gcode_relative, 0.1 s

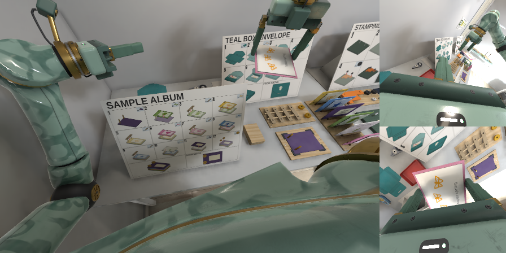R 422 -399 315, -1 0 -100, -56 -83 1, 104. L 506 -27 357, 28 -95 -14, -91 -31 27, 0. Base. Camera 136 -24 544, 50 -19 -85, -36 -93 0

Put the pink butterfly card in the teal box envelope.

T1 G91 G1 X0.0 Y0.0 Z0.0 A0.0 B0.0 C0.0 S98.1
T2 G91 G1 X-2.0 Y-5.0 Z0.1 A0.0 B0.0 C-0.9 S0.0
M100 (base) 1.5 -2.4 0.8
